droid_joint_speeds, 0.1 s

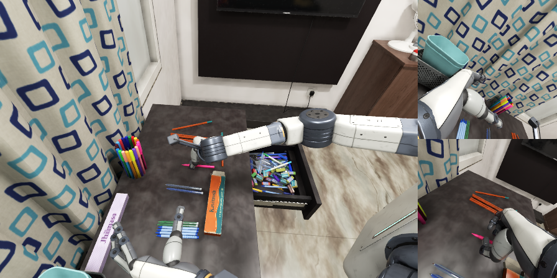R joints 72 -14 -89 48 33 -82 120, 564 95 28, 21 21 -95, 71 -71 0, 10, tips 18 29 106, 18 65 108, 6 43 74, -10 40 66, -22 39 60. L joints -36 21 33 144 15 -33 107, 390 326 198, 91 -40 -14, -40 -92 1, 96, tips 15 12 123, 21 -106 124, 4 -106 125, -13 -107 122, -28 -104 102. Torso joints 480. Camera 198 362 591, 52 -48 -71, -66 -75 3

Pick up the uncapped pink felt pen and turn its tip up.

[-0.02, -0.04, -0.01, -0.08, -0.01, 0.04, 0.00, 0.90, 0.000, 0.000, 0.000, 0.000, 0.000, 0.000, 0.000, 0.000, 0.000, 0.000, 0.000, 0.000, 0.000, 0.000, 0.000, 0.00, 0.00, 0.00, 0.00, 0.00, 0.00, 0.00, 0.00, 0.000, 0.000, 0.000, 0.000, 0.000, 0.000, 0.000, 0.000, 0.000, 0.000, 0.000, 0.000, 0.000, 0.000, 0.000, 0.000]
